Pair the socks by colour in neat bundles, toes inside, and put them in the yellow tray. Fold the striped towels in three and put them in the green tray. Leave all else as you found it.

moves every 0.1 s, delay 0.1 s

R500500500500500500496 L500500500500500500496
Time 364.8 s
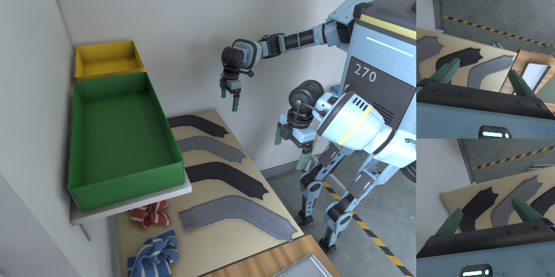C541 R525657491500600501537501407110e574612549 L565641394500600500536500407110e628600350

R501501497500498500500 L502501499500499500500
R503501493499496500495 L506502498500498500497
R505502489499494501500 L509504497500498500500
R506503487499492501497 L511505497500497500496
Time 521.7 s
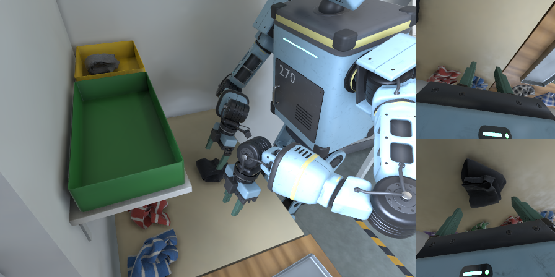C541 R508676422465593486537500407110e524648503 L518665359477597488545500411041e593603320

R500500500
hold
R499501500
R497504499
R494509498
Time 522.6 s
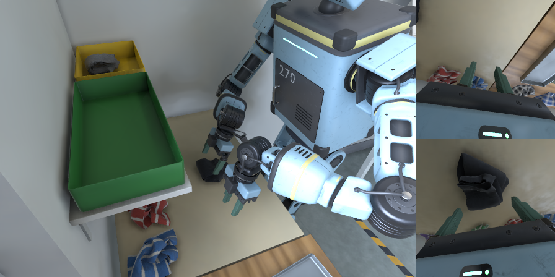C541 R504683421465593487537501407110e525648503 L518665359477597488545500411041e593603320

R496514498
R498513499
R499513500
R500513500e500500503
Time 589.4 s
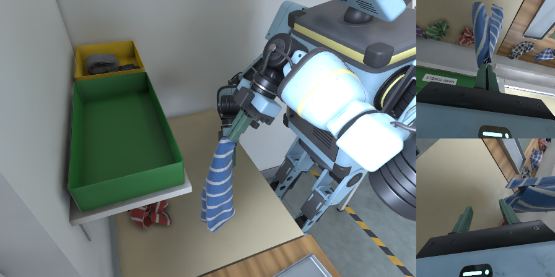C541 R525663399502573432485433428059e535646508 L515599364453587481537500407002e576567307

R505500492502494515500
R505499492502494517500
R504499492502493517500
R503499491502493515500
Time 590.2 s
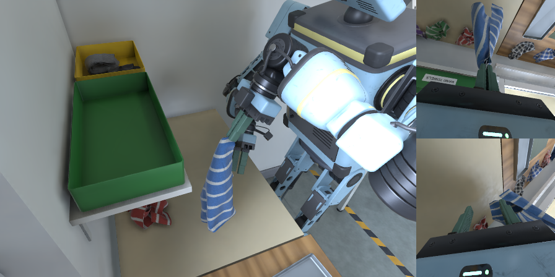C541 R528662391480572433531440426059e533647501 L515599364453587481537500407002e576567307

R502501489502494515500
R501502488503494516500
R501502487503493516500
R501502487502493516500
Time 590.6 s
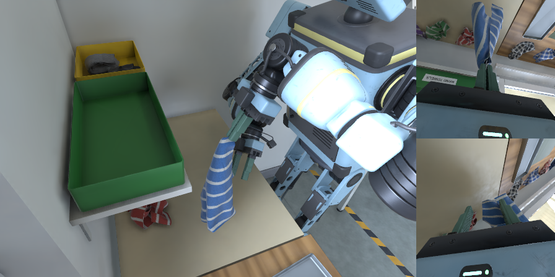C541 R528663386470568433552453429059e532647495 L515599364453587481537500407002e576567307

R501501487502493517500
R501502487502494516500
R501502486502494515500
R501502487502494515500e497498489
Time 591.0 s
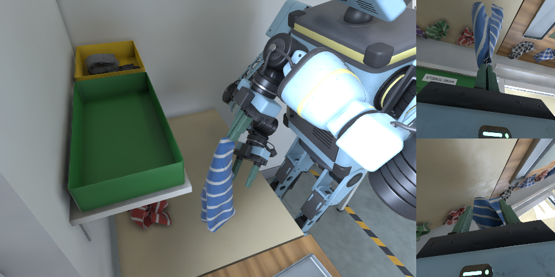C541 R529664380461561431568469434059e532647490 L515599364453587481537500407002e576567307

R501502488502494515500e496497491
R502502488502494513500
R501502489501495512500
R501502490501496511500
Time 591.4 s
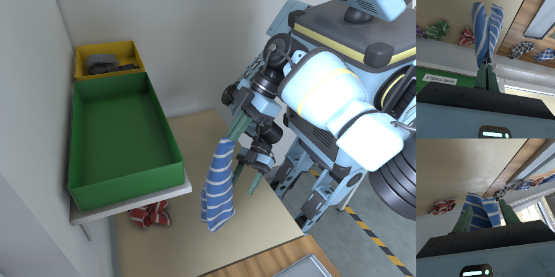C541 R530665375455553428579486440059e531646486 L515599364453586481537500407002e576567307

R501501491501496510500
R501501492501496508500
R500502494501497506500
R501501496501498505500
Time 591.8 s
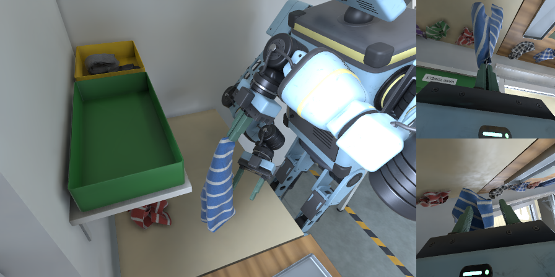C541 R530666371452548426583497445059e531646484 L515599364453587481537500407002e576567307

R500500498
R500500499500500501500
hold
hold
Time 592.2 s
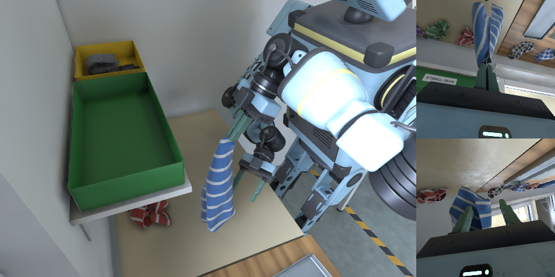C541 R530666371452547426584500445059e531646483 L515599364453587481537500407002e576567307

hold
R498500500499497500500
R496499501498493500497
R494498502498490501500e484488515
R494499503498488501500e482485517
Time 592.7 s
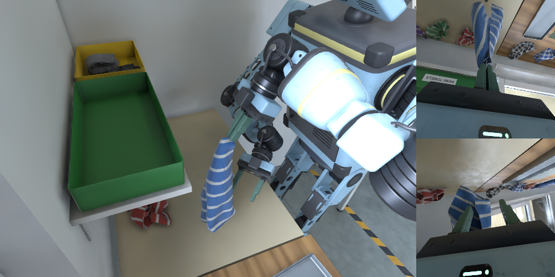C541 R529665371457545422587499451056e527643487 L515599364453586481537500407002e576567307

R493499502497486501500e482483519
R492498502496485501500e482482519
R492499503496484501500
R493499503497484501496
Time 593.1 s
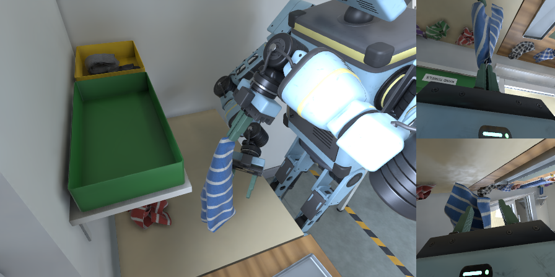C541 R526665372474541413596499471056e519636495 L515599364453587481537500407002e576567307

R493498503497485501500
R493498503497486502500
R494498504497487501500
R495499503498489501500
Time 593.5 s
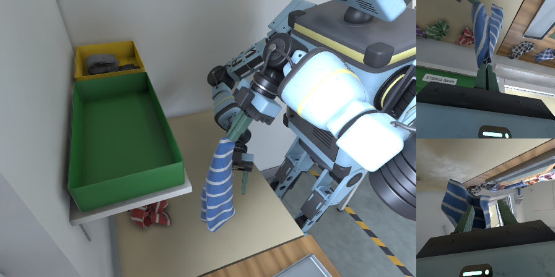C541 R523664373493536407600500493052e513627499 L515599364453586481537500407002e576567307

R497500502498493500500
R498500501499496500497
hold
R500499500500499500500
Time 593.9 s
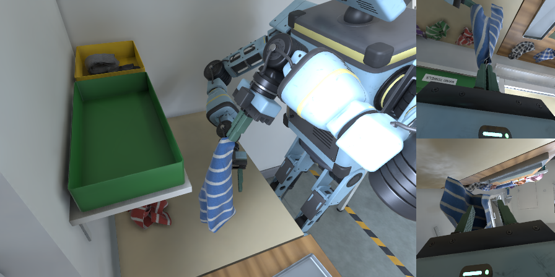C541 R521664374502534406600500502049e510624499 L515599364453587481537500407002e576567307

hold
hold
hold
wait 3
R500502495500498500496
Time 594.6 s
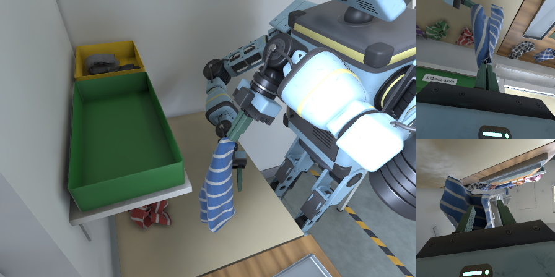C541 R522664374503534406600500503049e510624499 L515599364453587481537500407002e576567307

R500504491500496500491
R499505488500496501500
R500505486500496500495
R501505484500496500500
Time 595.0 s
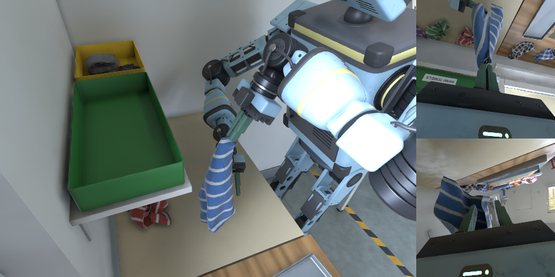C541 R522666369508534406600500509035e509622493 L515599364453587481537500407002e576567307

R501505484500496500495
R502505486
R501503489500499500500
R501501494500499500500
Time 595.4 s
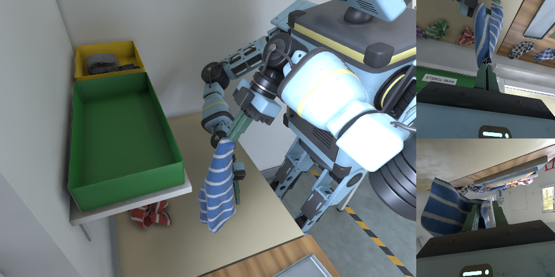C541 R523668363512534407599500513030e509622486 L515599364453587481537500407002e576567307

hold
R500500500
R500501500500500500491
hold
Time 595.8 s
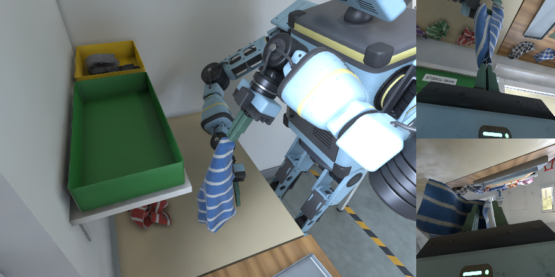C541 R522668363513534407599500514024e509622485 L515599364453586481537500407002e576567307

hold
hold
R500499500500500500491
hold
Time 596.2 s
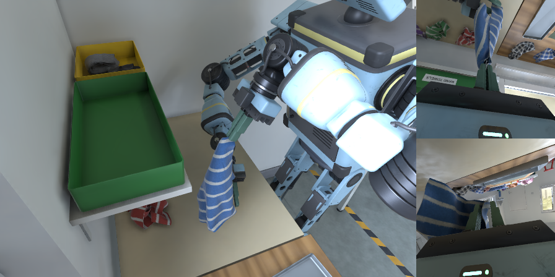C541 R523668363513534407599500514012e508622485 L515599364453587481537500407002e576567307

R500500500
R500501500500500500495
hold
hold
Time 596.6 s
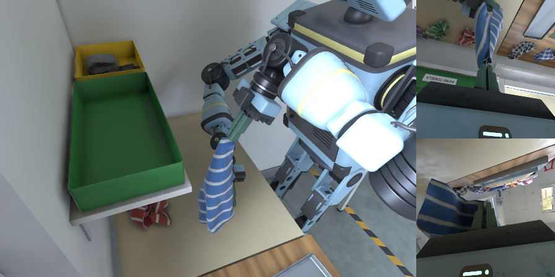C541 R522668363513534407599500514005e509622485 L515599364453587481537500407002e576567307

hold
R500500500500500500495
hold
hold
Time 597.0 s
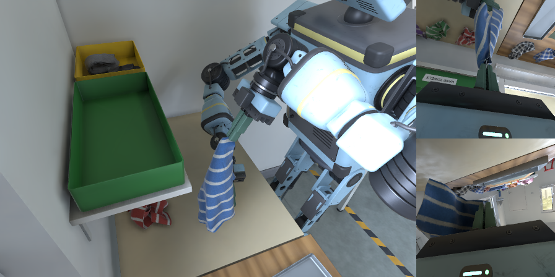C541 R522668363513534407599500514002e509622485 L515599364453587481537500407002e576567307

hold
hold
hold
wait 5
R498501505501506497500 L501502498
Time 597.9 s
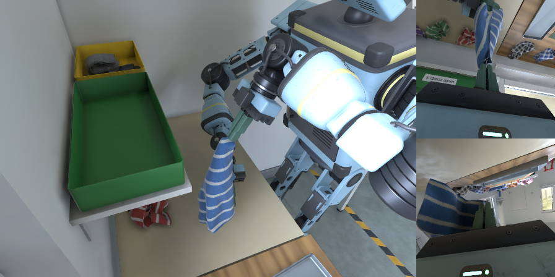C541 R522668363513534407599500514002e509622485 L515599364453587481537500407002e576567307

R496503510502512494500 L501504497
R495503511501513495500 L501504497
R495502509501511496500 L501503497
R496502508501510496500 L500503497
